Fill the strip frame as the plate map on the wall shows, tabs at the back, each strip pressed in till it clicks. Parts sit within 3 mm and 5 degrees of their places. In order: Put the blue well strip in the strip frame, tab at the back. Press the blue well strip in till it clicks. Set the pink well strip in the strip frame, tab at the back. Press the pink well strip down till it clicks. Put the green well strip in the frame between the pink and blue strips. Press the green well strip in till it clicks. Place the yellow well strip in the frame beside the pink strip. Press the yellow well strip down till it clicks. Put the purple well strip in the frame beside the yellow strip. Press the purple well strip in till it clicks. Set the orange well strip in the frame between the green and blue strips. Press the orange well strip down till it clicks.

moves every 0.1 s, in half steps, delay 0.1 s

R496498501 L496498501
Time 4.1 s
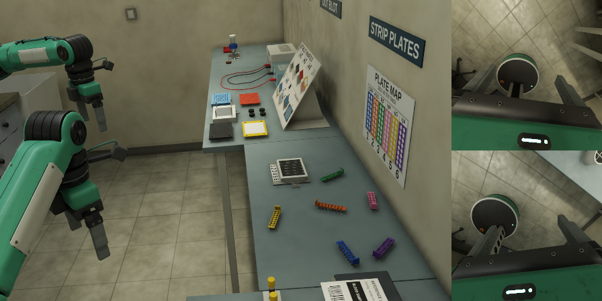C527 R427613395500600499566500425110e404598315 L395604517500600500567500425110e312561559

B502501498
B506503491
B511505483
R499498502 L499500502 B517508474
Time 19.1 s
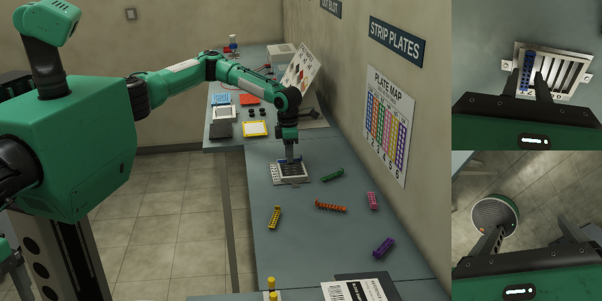C527 R406613348499600500458500409110e324598336 L540665555501600500501500400029e476596622

hold
hold
L500500502
L500508502
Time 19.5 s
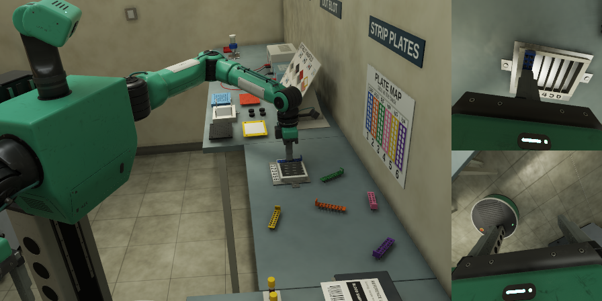C527 R406613348499600500458500409110e324598336 L540665555501600500501500400000e476596622

L498514500e504496499
L498516500e507496497
L498522502e505502497
L498524502e502506498
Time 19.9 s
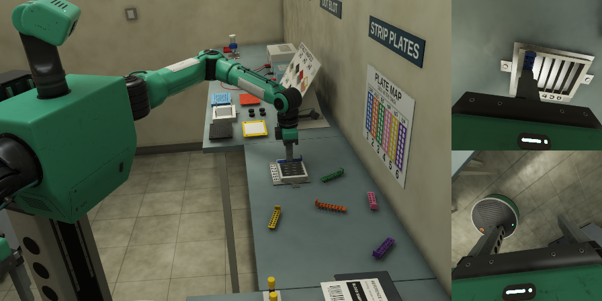C527 R406613348499600500458500409110e324598336 L540666555501600500501500400000e476595622

Le504502499
hold
hold
L503492493500500500500
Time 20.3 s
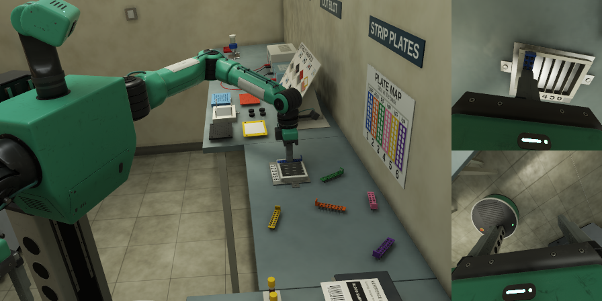C527 R406613348499600500458500409110e324598336 L540666555501600500501500400000e477595622

L512462480498502498540
L533448454499504496540
L548454430500506492540
L561474414500508490540
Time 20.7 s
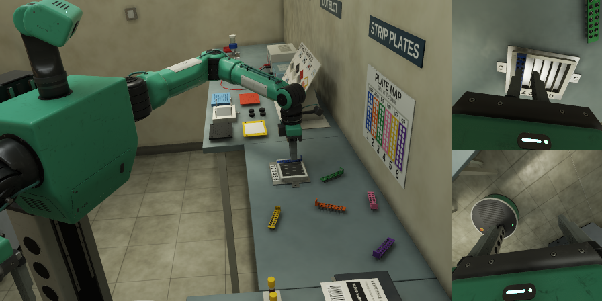C527 R407613348499600500458499409110e324598336 L544660550502600500499500400030e481594619

L569490407500508490540e574490425
L569498405498508489535e573490418
L569498405498510487500e565494419
L569498405498510487500e562498412
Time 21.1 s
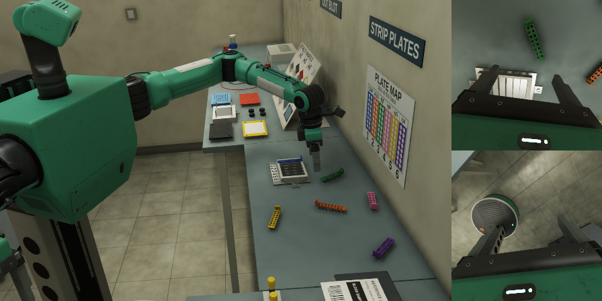C527 R406613348499600500458500409110e324598336 L561657527511599499492500400104e500592599

L571498406498508489500
L571500406498508489500
L569502407498510487500
L558508420498508489500
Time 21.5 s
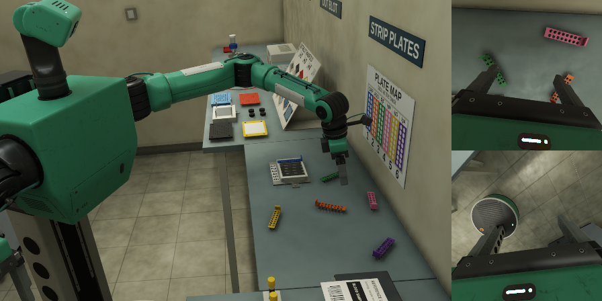C527 R406613348499600500458500409110e324598336 L575657508517598497486500401104e509593584

L547512438498506491500e529508426
L534516460499504494500e517506446
L521518478499502496500
L508512491
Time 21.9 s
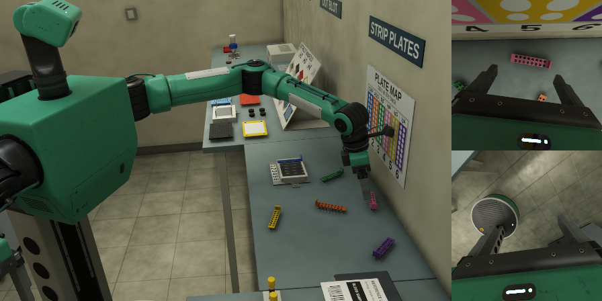C527 R406613348499600500458500409110e324599336 L586660493523597496481500402104e515594568

L502502500
hold
hold
hold
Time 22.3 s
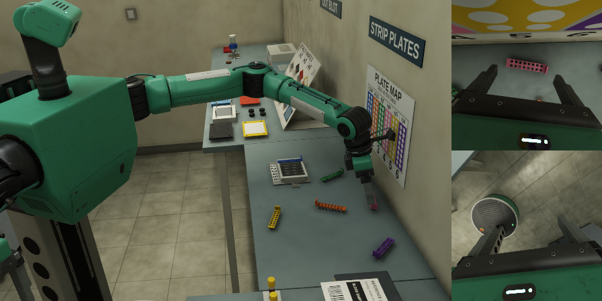C527 R406613348499600500458500409110e324599336 L587661491523597495481500402104e515595566

hold
hold
L497500504
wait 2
L500498502
hold
L502500502
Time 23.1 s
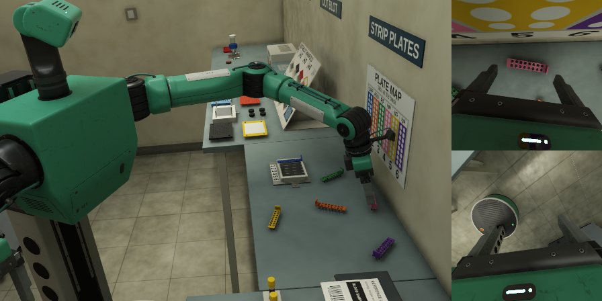C527 R406613348499600500458500409110e324599336 L587662492524597495481500402104e515595566

L506502501
L508508500
L509514498500500498500
L506520499
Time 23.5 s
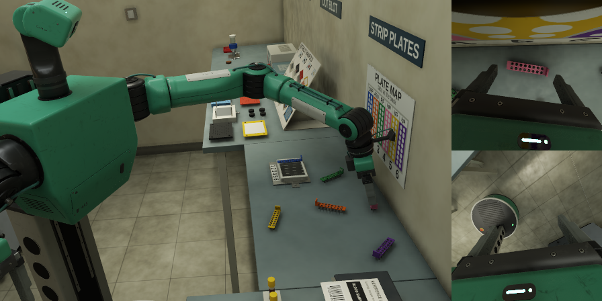C527 R406613348499600500458500409110e324599336 L589663492523597495481500402104e515596565

L502524500
L500520502
L500514502500500500500
L500506502
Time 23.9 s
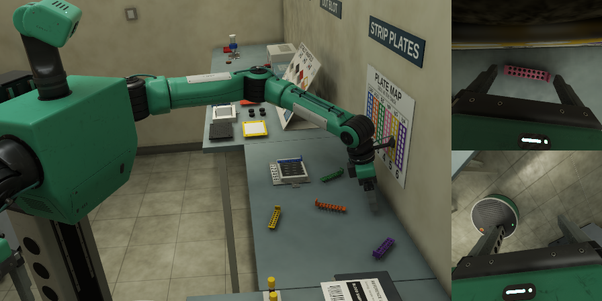C527 R406613348499600500458500409110e324599336 L590668491524597495481500402104e516599564

hold
L498500502
L498500502500500500475
hold
